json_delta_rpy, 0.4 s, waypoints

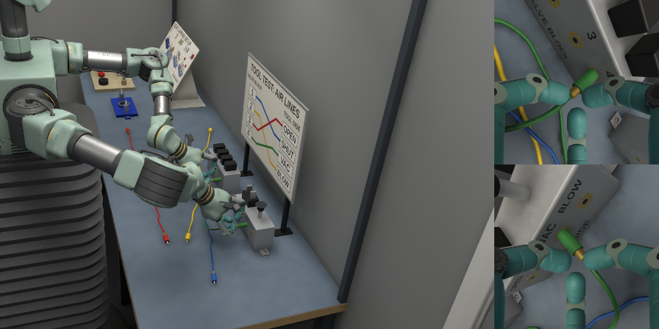R 552 -269 64, 64 6 -76, -76 -6 -65, 15, tips 0 -14 131, 14 8 132, -15 8 133. L 551 -17 62, 69 4 -72, 72 4 69, 15, tips 0 14 131, 15 -7 133, -14 -8 133. Base. Camera 102 -1358 974, 34 79 -52, 93 -34 9

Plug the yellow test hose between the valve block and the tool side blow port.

{"right": {"position": {"x": -26.2, "y": 6.2, "z": 19.0}, "rotation": {"roll": 0.1, "pitch": 0.3, "yaw": -16.6}, "grip": 0.18, "thumb": {"thumb_x": 0.0, "thumb_y": -7.5, "thumb_z": 1.5}, "index": {"index_x": 3.5, "index_y": 2.5, "index_z": 0.0}, "middle": {"middle_x": -3.9, "middle_y": 3.1, "middle_z": 0.0}}, "left": {"position": {"x": -9.6, "y": 31.5, "z": 28.3}, "rotation": {"roll": -0.5, "pitch": 0.5, "yaw": 9.2}, "grip": 0.18, "thumb": {"thumb_x": 0.0, "thumb_y": 7.5, "thumb_z": 1.4}, "index": {"index_x": 3.9, "index_y": -3.1, "index_z": 0.0}, "middle": {"middle_x": -4.0, "middle_y": -2.2, "middle_z": 0.0}}, "base": {"forward": -0.1, "left": 0.0, "turn_left": 0.0}}
